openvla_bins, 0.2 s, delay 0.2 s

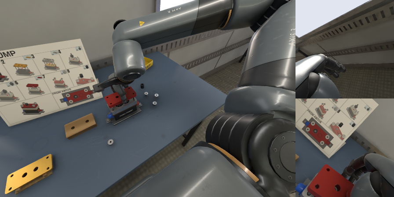R -115 -14 464, 0 67 74, -55 -62 56, 52, tips 17 13 124, 27 81 125, 6 81 124, -13 40 59. L -620 294 103, -1 67 74, 97 17 -14, 96, tips 17 13 122, 29 -106 123, 6 -107 125, -18 -107 121. Base. Camera 1284, 0 -67 -74

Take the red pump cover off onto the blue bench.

119 109 143 128 128 128 99 128 128 128 128 128 128 128 128 128 128 128 128 128 128 128 128 128 128 255 128 128 128 128 128 128 128 128 128 128 128 128 128 128 128
